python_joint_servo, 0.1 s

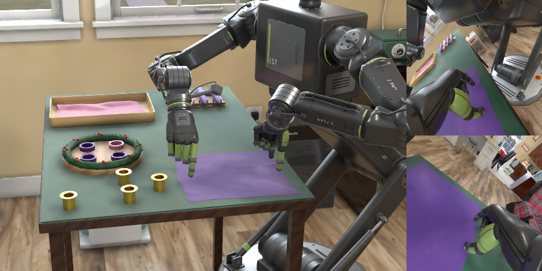R joints 62 15 -67 95 61 -68 3, 456 84 36, 0 0 -100, 37 93 0, 40, tips 15 10 125, 15 84 126, 7 44 74, -10 40 66, -22 39 59. L joints 44 67 -57 136 100 -70 -54, 244 163 34, 1 0 -100, 38 93 0, 39, tips 15 -9 124, 15 -84 125, 6 -43 74, -10 -40 67, -21 -39 60. Torso joints 307. Base. Camera 1216 1365 720, -49 -79 -38, -85 53 1
right.servo_j([1.074, 0.259, -1.173, 1.652, 1.069, -1.189, 0.044])
right.gripper.move(0.040)
right.move_thumb(0.015, 0.010, 0.125)
right.move_index(0.015, 0.084, 0.126)
right.move_middle(0.007, 0.044, 0.074)
right.move_ring(-0.010, 0.040, 0.066)
right.move_little(-0.022, 0.039, 0.059)
left.servo_j([0.776, 1.176, -0.997, 2.369, 1.751, -1.229, -0.934])
left.gripper.move(0.039)
left.move_thumb(0.015, -0.009, 0.124)
left.move_index(0.015, -0.084, 0.125)
left.move_middle(0.006, -0.043, 0.074)
left.move_ring(-0.010, -0.040, 0.067)
left.move_little(-0.021, -0.039, 0.060)
torso.move(0.307)
base.move(0.000, 0.000, 0.000)

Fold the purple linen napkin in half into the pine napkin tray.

right.servo_j([1.042, 0.264, -1.188, 1.641, 1.046, -1.157, 0.030])
right.move_ring(-0.010, 0.040, 0.065)
right.move_little(-0.021, 0.039, 0.059)
left.servo_j([0.741, 1.168, -1.019, 2.349, 1.714, -1.210, -0.968])
left.gripper.move(0.038)
left.move_little(-0.021, -0.040, 0.060)
